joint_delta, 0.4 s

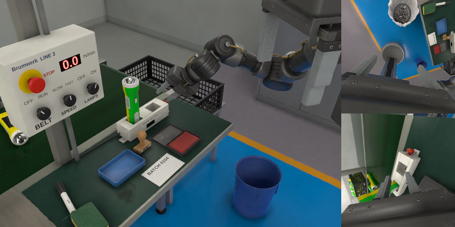R joints -12 43 35 112 -67 -60 170, 422 -634 121, 55 -43 -72, -72 20 -67, 39. L joints 159 -4 -120 97 -37 64 -156, 386 -26 528, 0 0 -100, 0 -100 0, 110. Torso joints 740. Camera 626 302 731, -19 -79 -59, -97 23 0

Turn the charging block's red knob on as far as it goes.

R479366529484824435273500 L501499500499500501500500
